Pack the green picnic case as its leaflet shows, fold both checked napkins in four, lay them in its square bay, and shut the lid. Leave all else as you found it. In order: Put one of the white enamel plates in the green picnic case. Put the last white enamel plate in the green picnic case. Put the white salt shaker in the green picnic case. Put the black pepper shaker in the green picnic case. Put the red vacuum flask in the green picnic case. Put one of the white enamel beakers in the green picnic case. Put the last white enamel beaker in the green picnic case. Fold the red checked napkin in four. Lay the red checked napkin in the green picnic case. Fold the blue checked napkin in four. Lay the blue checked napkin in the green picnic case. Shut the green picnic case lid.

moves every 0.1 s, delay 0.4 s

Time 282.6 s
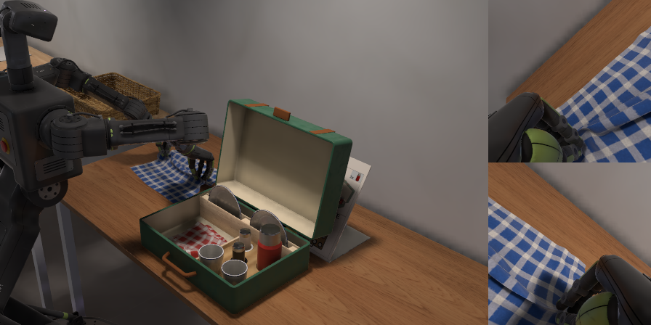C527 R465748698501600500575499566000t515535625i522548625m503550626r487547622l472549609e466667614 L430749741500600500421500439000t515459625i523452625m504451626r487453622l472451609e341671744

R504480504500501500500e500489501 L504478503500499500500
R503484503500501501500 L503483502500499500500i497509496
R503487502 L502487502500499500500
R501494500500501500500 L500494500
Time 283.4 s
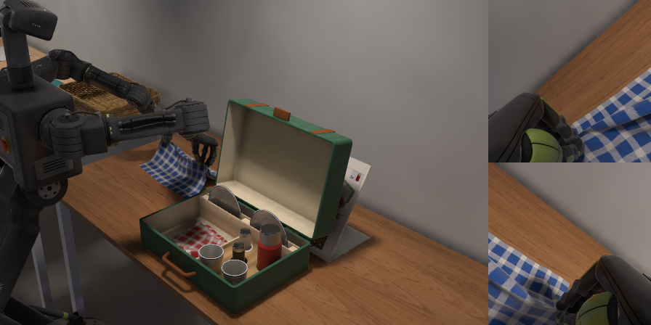C527 R469736701500600500577500564000t515535625i522548625m503550626r487547622l472549609e466659615 L433736743500600500423500437000t515459625i521451625m504451626r487453622l472451609e341664744

hold
hold
hold
hold
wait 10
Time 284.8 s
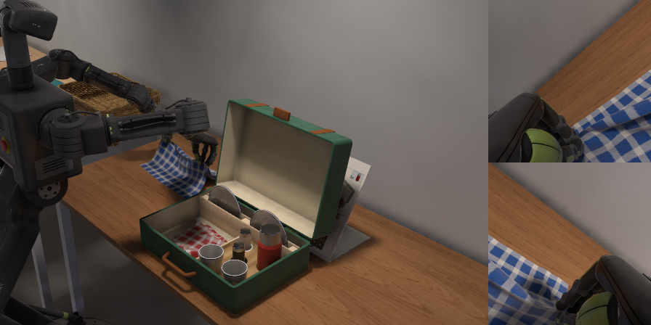C527 R469736701500600500578500563000t515535625i522548625m503550626r487547622l472549609e466659615 L433736743500600500423500437000t515459624i521451625m504451626r487453622l472451609e341663744

hold
hold
hold
hold
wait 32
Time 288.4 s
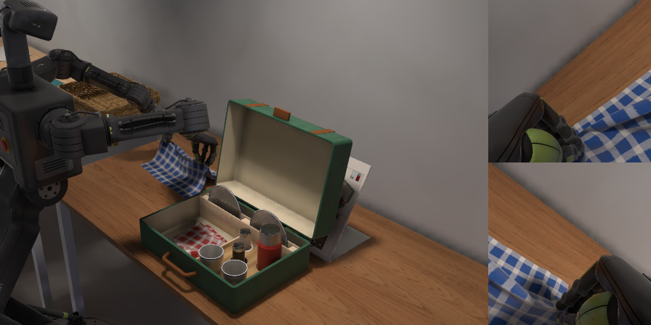C527 R469736701500600500578500563000t515535625i522548625m503550626r487547622l472549609e466659615 L433736743500600500423500437000t515459624i521451625m504451626r487453622l472451609e341663744

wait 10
R502491501 L502490501
R506481503500499500500 L504480504500499500500
R510469506 L507469506
R511462508500499500500e498480500 L508462507500499500500
